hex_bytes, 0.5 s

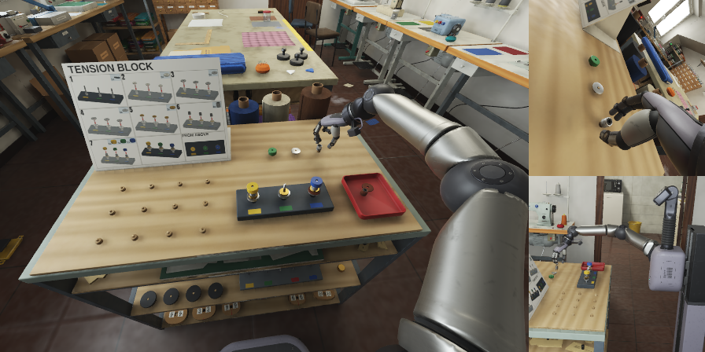R 193 412 533, -1 100 1, -73 -1 68, 27, tips 13 19 104, 20 59 105, 5 59 105, -8 34 55. Base. Head -7 47. Camera 471, 0 73 68, 100 0 0

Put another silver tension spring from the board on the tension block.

7DA8558357F57FC86CA9E800800800800800800800800800800800800800800800800800
